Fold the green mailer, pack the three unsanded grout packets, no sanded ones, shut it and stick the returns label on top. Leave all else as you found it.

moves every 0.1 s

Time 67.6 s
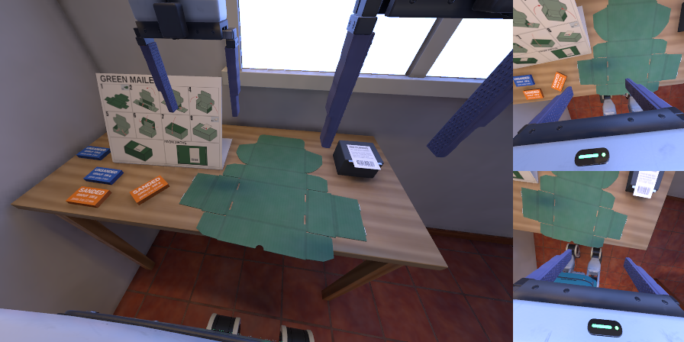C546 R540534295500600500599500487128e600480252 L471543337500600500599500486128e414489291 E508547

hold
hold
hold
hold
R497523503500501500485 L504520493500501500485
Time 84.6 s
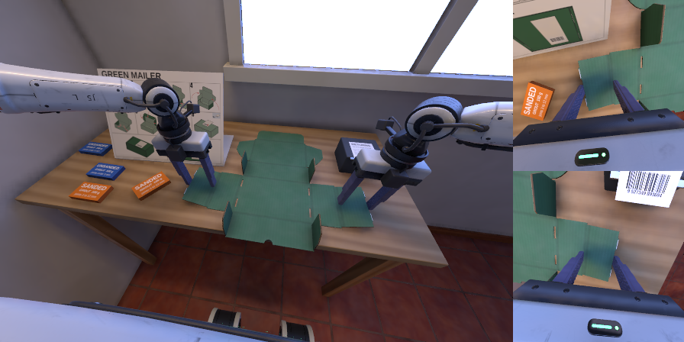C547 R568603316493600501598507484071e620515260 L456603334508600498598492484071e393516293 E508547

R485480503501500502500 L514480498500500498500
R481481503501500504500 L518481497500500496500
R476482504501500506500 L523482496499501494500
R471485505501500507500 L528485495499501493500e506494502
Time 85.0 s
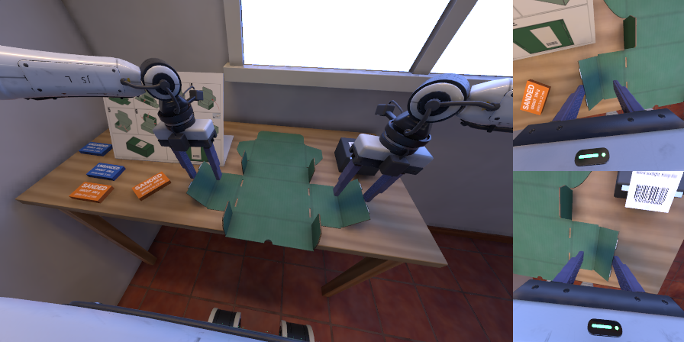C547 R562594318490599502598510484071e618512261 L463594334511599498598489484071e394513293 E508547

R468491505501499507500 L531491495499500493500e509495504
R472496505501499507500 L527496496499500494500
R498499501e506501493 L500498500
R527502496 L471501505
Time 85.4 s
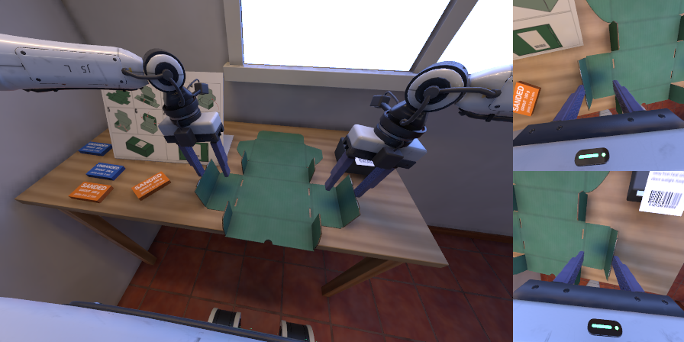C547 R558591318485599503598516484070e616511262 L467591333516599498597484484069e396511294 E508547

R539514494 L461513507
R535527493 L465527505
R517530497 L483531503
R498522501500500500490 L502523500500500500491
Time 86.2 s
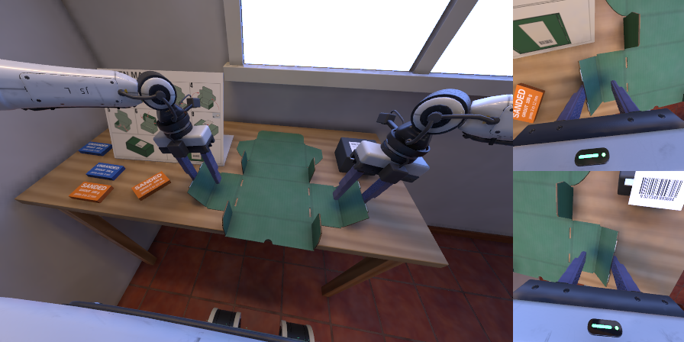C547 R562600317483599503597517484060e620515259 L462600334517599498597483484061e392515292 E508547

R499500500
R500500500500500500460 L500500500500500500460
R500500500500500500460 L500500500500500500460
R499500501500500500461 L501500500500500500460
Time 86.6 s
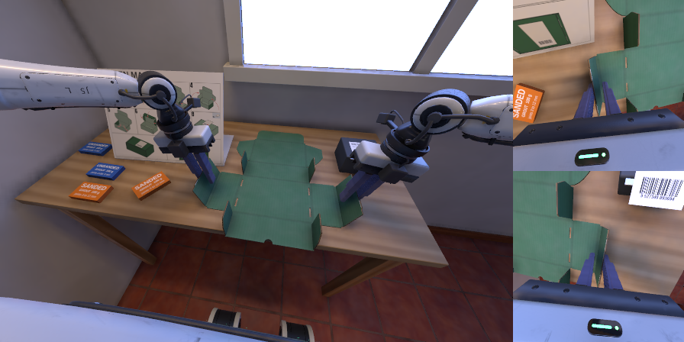C547 R562600317483599503597517484010e620515259 L462600333517599497597483484011e392515292 E508547

hold
hold
hold
hold
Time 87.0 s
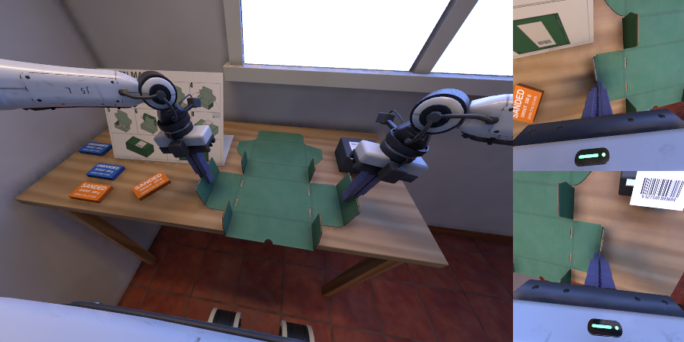C547 R562600317483598503597517484002e620515259 L463600333517598497597482484002e392515292 E508547

L499501500500500500500
hold
hold
hold
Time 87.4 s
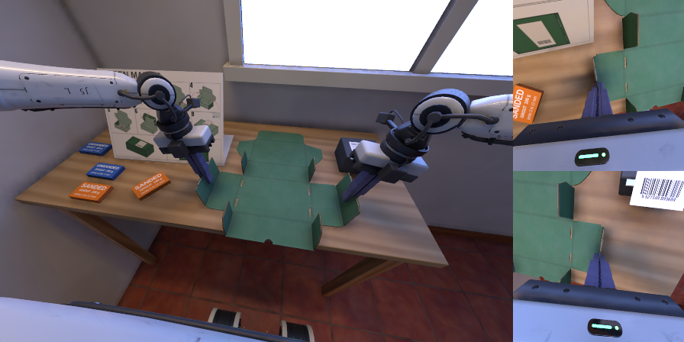C547 R562600317483598503597518484002e620515259 L463600333518598497597482484002e392515292 E508547

R500494500 L500493500
R498486500 L502486500
R495479501 L505479499
R491476502 L509476499
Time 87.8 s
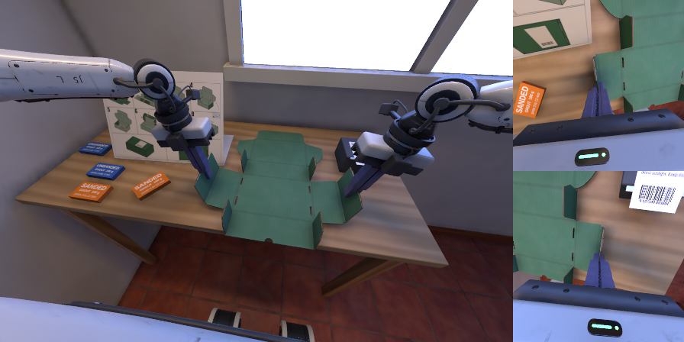C547 R561593317484599502597516484002e620513259 L463593333516599498597483484002e392513292 E508547

R485476502 L515476498
R481477503 L519478497
R479481503 L521481497
R479485503 L521484497
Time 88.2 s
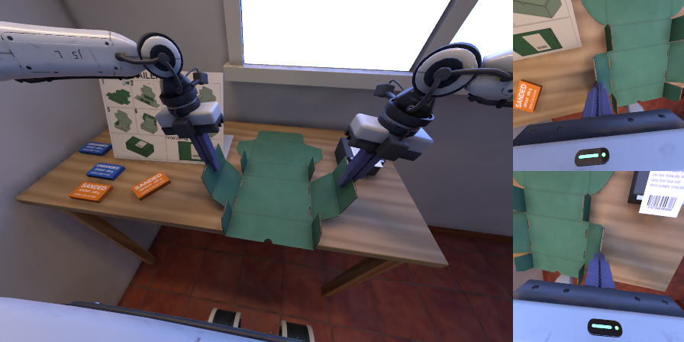C547 R553584318484599502597516484002e616509262 L471584332516599497597483484002e396509293 E508547

R479488504e489491508 L521488497
R481491503e489492508 L520491497
R488496502e494496504 L512496498
R498500501 L502500500
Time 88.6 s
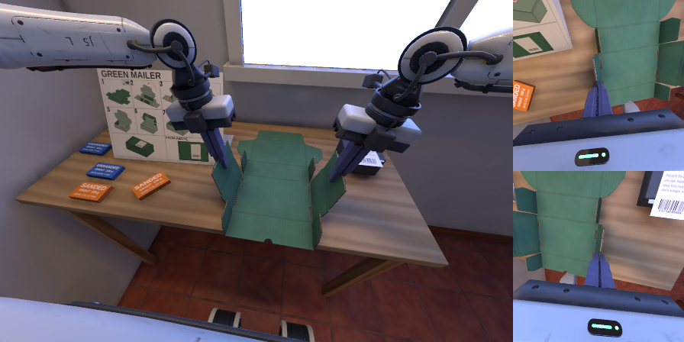C547 R547581320484599502597516484002e611505265 L477581331516599498597483484002e401506295 E508547

R513506498 L487506502e490502495
R526512495500500501540 L475512504500500499540
R527518495500500501540 L473518504500500500540
R521521496500500500540 L477521503500500500540
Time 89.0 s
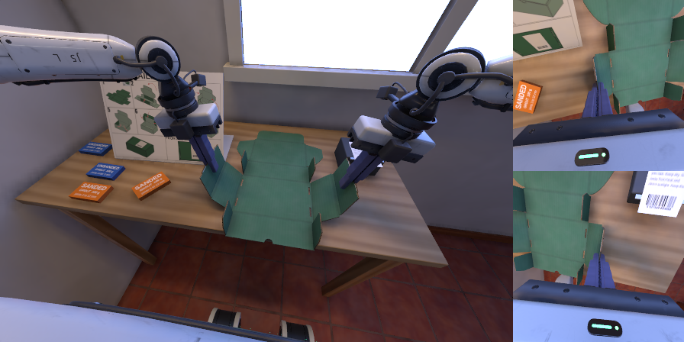C547 R557587318483598503597518484007e617510261 L468587333517598497597483484008e395510293 E508547

R513515498500500500540 L486515502500500500540
R506503499500500500526 L495503501500500500526
R502485500 L499484500
R501469500 L499468500
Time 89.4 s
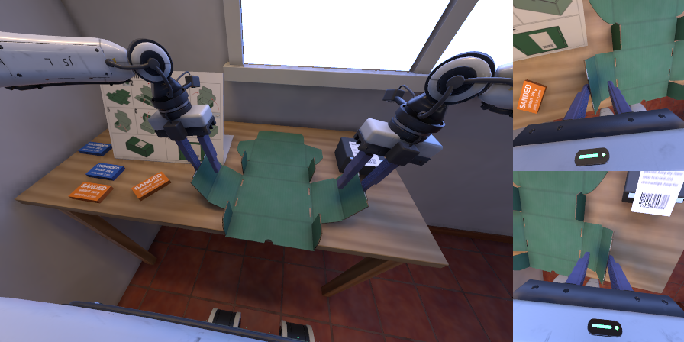C547 R559585318483598503597518485044e619511258 L465585333518598498597482484044e393511291 E508547

R501461500e496484495 L499461500e502484494
R497463500499500499512 L500464499499498500511
R479478500499500496500 L504478493499488501500
R459495500499500494512 L508494488499477502511
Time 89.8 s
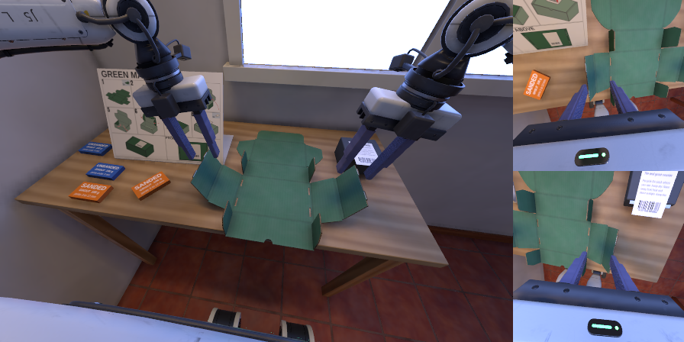C547 R553573318486599502598514484066e615504259 L466572331517599499598483496065e393505289 E508547

R449502500499500492500e460481532 L509502486498472502500
R449504499499500492511e455482531 L510502485498471502511
R453507499499500493500e455488528 L510501485498472502500
R458514499499500495507e459496524 L510502484498472502511
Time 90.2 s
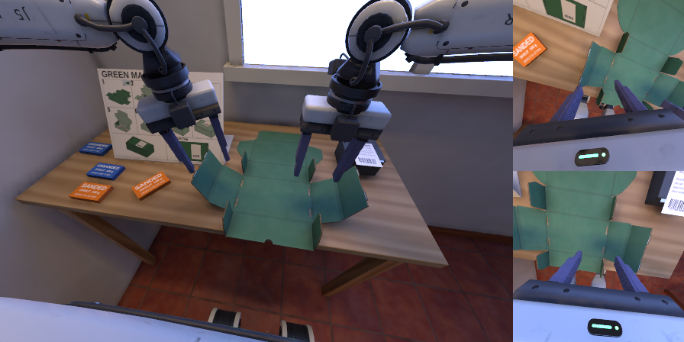C547 R532576317498600500599502484087e596497273 L471573325513599503591487538087e395500288 E508547

R468526499499500497500e469504520 L510502485498471502500
R478539499500500499505e480512517 L510501485499471502511
R485547499e487517516 L511501485499472501500e513483497
R489550498500500500505e489520515 L511502484498472501511e515483497
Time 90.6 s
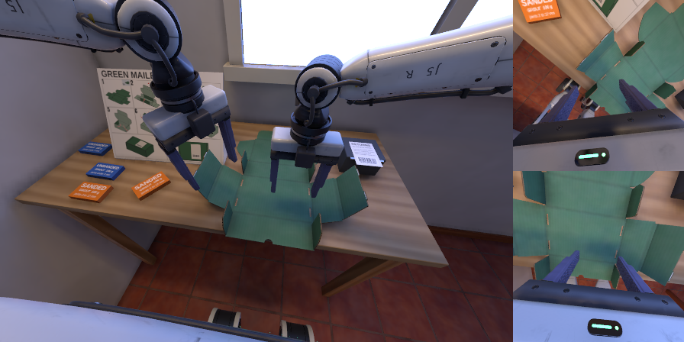C547 R523593317501600499599499484097e585501281 L475574318508599506567490574109e400493287 E508547

R491547499e490521514 L510501485498471502500
R492543500501500501500e491520512 L510501485498471502510
R495535500 L510503485499473502500
R499525499 L509507486499475501504
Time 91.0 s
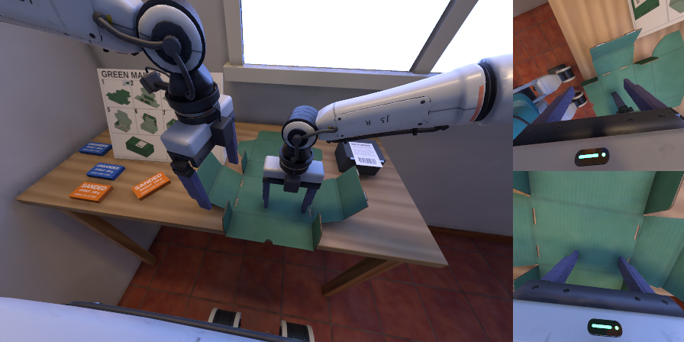C547 R520609317500600500599500484095e581510287 L480576311502600506531493595125e409486286 E508547

R501513500 L507518490499481501500
L504531496499489500500
L502541500499495500500
L501545501
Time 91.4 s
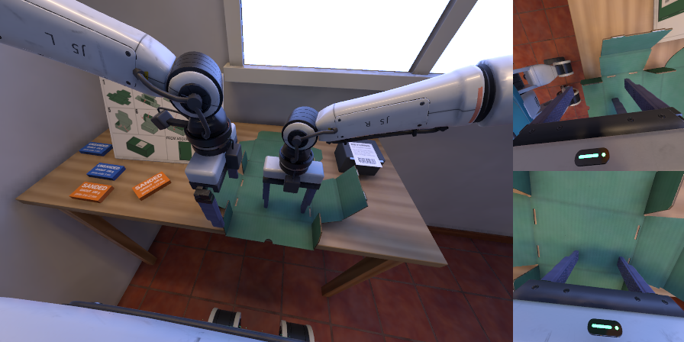C547 R520610317500600501599500484095e581511287 L481590309500600506516495599124e415487290 E508547

L500548501e507525521
R501513500 L500545501e500535523
L500528501e497526515
hold
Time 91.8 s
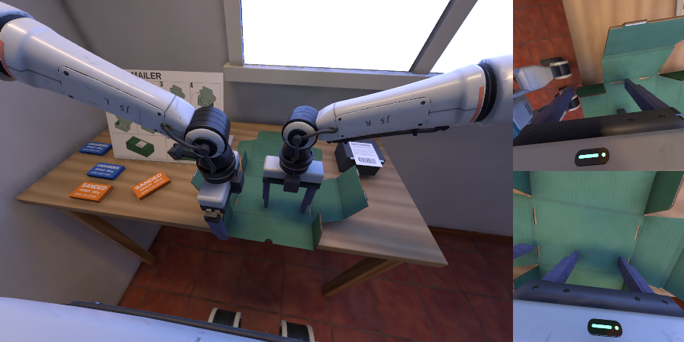C547 R520609317500600500599500484095e581511287 L481605309501600505516495599124e417499299 E508547

hold
hold
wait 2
L500501503
hold
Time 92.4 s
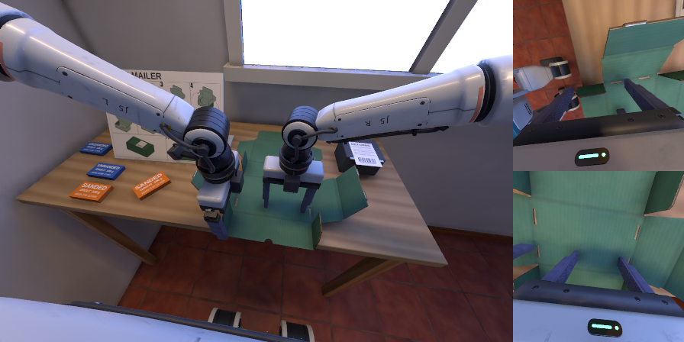C547 R520609317500600500599500484095e581511287 L481604310501600506516494599124e416499299 E508547

hold
L500501502
hold
hold
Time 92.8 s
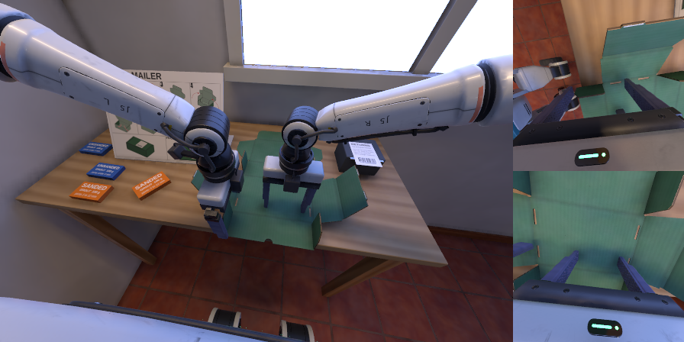C547 R520609317500600500599500484095e581511287 L481604310501600506516494599124e416499299 E508547

L501501504
L502500507
L502499508
L502498507
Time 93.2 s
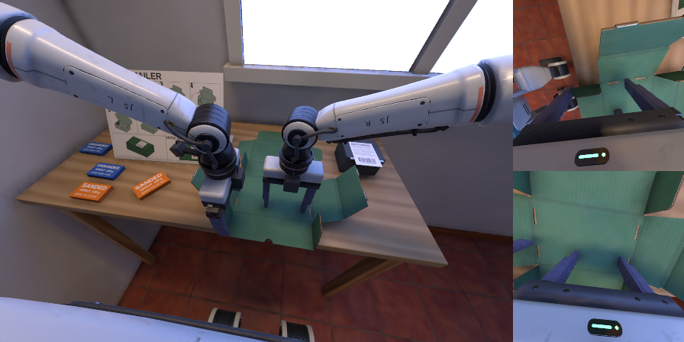C547 R520609317500600500599500484095e581511287 L482604312501600505516495599125e417499299 E508547

L502496506
L501494507
L501491509
L502488510
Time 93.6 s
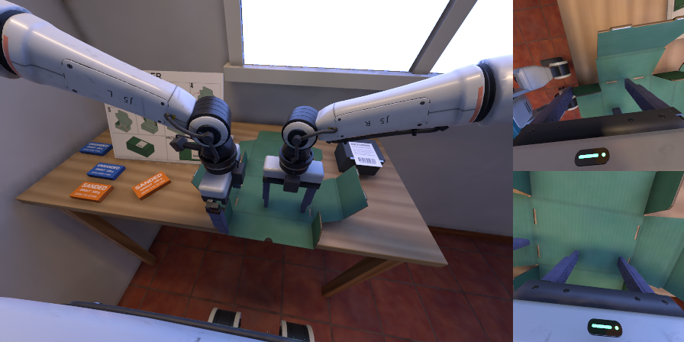C547 R520609317500600501599500483095e581511287 L482601313500600504516496599125e416499299 E508547

L503487513
L503486515
L503486519
L503488521
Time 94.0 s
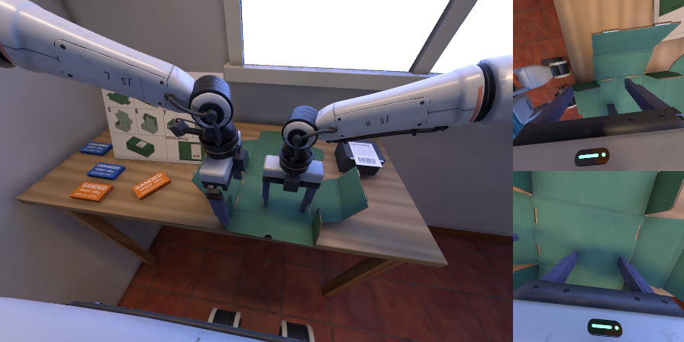C547 R520609317500600501599500483096e581511287 L483595317500600504516496599125e416498298 E508547

L504489523505500499500
L505490525508500498500
L505492527509500498500
L504495527509500499500e504493497
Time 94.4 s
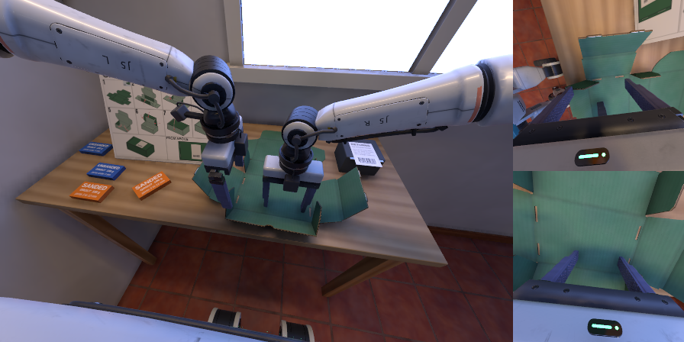C547 R520609318500600501598500483096e581511288 L484590325502599510516490598126e416497298 E508547

L504499526510500499500
R501512498 L503503524509500498500
R502507499 L501506517507500499500
R503498502499498500485
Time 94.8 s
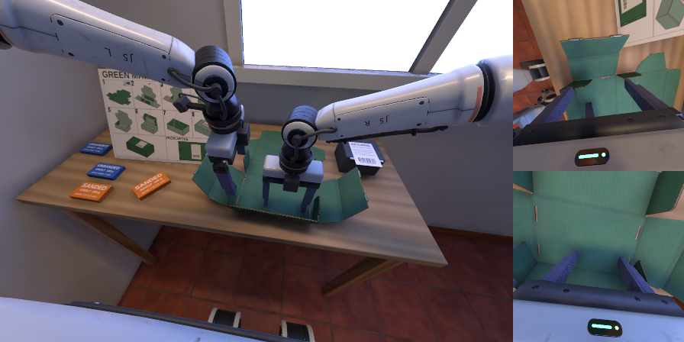C547 R520609317500600501598500483096e581511287 L485588332503598518516482597124e417495297 E508547

R507481514 L499508504503500500500
R509463528500499500469
R511456533
R513460533499500500460e497489497
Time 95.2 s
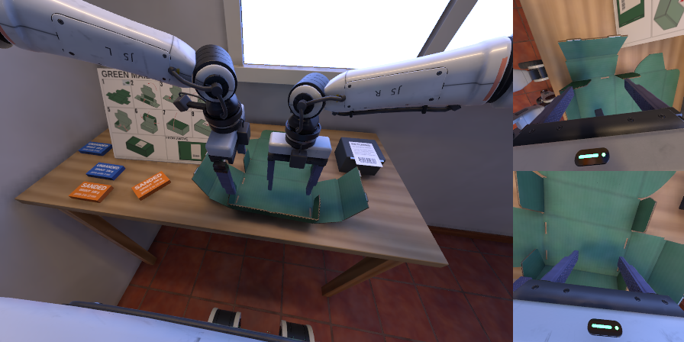C547 R523596327500600500599500484096e582508285 L485588333503598518516481597124e417495297 E508547

R519470534498500500460
R526482534497500500460
R534495535496500501500
R538505535496500501469
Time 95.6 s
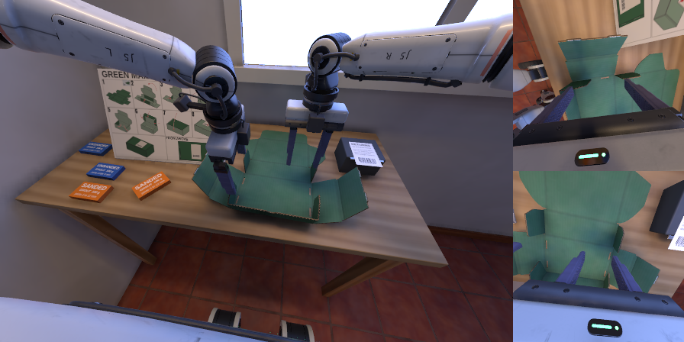C547 R534587341499600495599500484056e581510287 L485588333503598518516481597124e417495297 E508547

R533516528495500500500
R523526519494500500500
R511537510494500500500
R503541504494500500500
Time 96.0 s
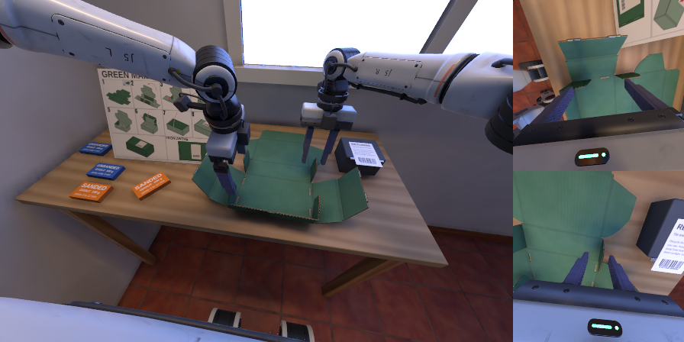C547 R545597350497599486599500484044e576522291 L485588333503598518516481597124e417495297 E508547

R500528501496500500500
hold
R499501501
hold
